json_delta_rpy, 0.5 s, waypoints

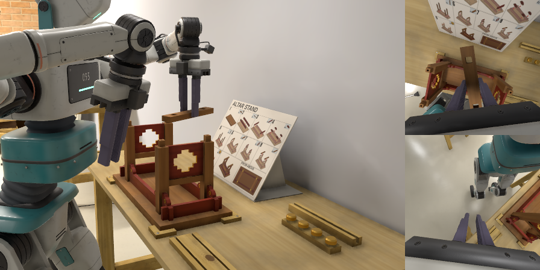R 309 -279 259, -26 8 -96, 29 96 0, 21. L 401 196 276, 0 1 -100, 85 -52 0, 35. Base. Camera 600 -1055 494, -12 97 -22, 99 13 1

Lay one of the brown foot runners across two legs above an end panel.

{"right": {"position": {"x": 0.1, "y": -0.3, "z": -0.1}, "rotation": {"roll": 0.1, "pitch": 0.0, "yaw": 0.0}}, "left": {"position": {"x": 13.3, "y": -145.5, "z": 5.7}, "rotation": {"roll": -0.6, "pitch": 0.0, "yaw": -20.3}, "grip": 0.01}, "base": {"forward": 0.0, "left": 0.1, "turn_left": 0.0}}
